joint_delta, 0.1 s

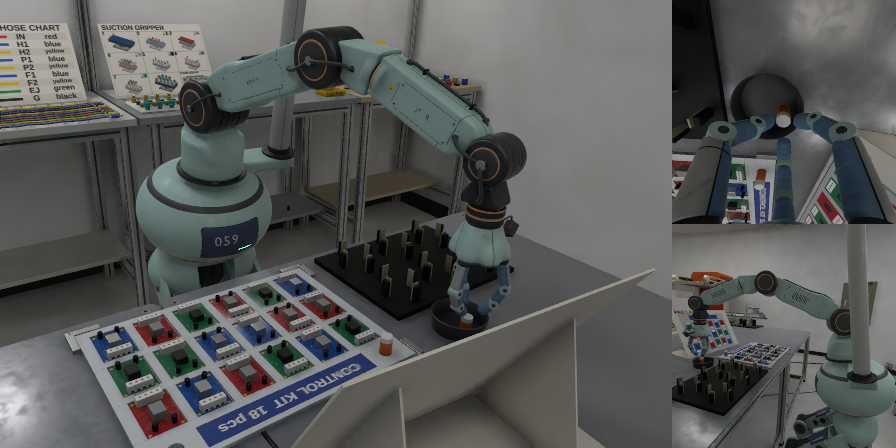R joints -14 52 52 -3 65 37, 623 164 53, 1 0 -100, 93 -37 1, 27, tips 0 -22 147, 18 10 147, -19 11 146. Torso joints 187. Base. Camera 1119 -484 528, -74 54 -40, 57 82 5

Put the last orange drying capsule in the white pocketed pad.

R501511504500485503501t500500500i500500500m500500500 B500500500
